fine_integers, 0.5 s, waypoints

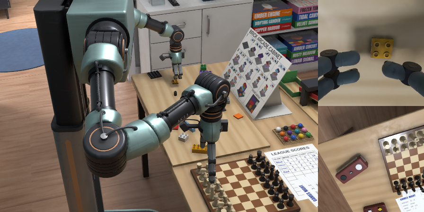R 350 -359 326, 0 0 -100, 0 100 0, 126, tips 0 -75 146, 12 74 147, -12 74 147. L 290 625 56, 0 0 -100, -17 99 0, 24, tips 0 21 130, 12 -20 131, -12 -20 131. Base. Camera 232 -1289 1107, -2 84 -54, 100 0 -3
34959,-35856,32560,1,-31394,-13,12610,0,-7489,14558,1152,7363,14674,-1151,7363,14674,28982,62468,5625,-2661,31285,56,2369,0,2086,12963,1151,-1987,13090,-1151,-2000,13061,0,0,0

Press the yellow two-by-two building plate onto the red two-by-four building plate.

34977,-35863,32552,0,-31393,-27,12610,0,-7487,14560,1151,7360,14675,-1152,7360,14675,28280,63887,5051,-2593,31305,60,2354,0,2109,13004,1152,-1949,13087,-1152,-1927,13108,12,0,-2
